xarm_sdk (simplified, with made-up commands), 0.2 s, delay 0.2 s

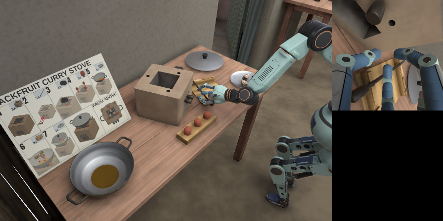R 597 315 99, 91 -13 -39, 10 -85 52, 25, tips 0 -21 147, 18 10 147, -18 10 147. Base. Camera 252 1271 899, 37 -64 -68, -87 -50 0
arm.set_servo_cartesian([596.6, 315.5, 99.4, 126.6, -49.7, 52.4])
arm.set_gripper_position(150)
arm.move_thumb(0.0, -20.7, 146.6)
arm.move_index(17.8, 10.1, 146.6)
arm.move_middle(-17.7, 10.0, 146.6)
base.move(0.0, 0.0, 0.0)

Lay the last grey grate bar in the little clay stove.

arm.set_servo_cartesian([606.0, 280.0, 88.2, 142.8, -45.5, 26.8])
arm.set_gripper_position(160)
arm.move_thumb(0.0, -21.2, 146.7)
arm.move_index(18.8, 10.6, 146.9)
arm.move_middle(-18.5, 10.7, 147.1)
base.move(0.0, 0.1, 0.0)
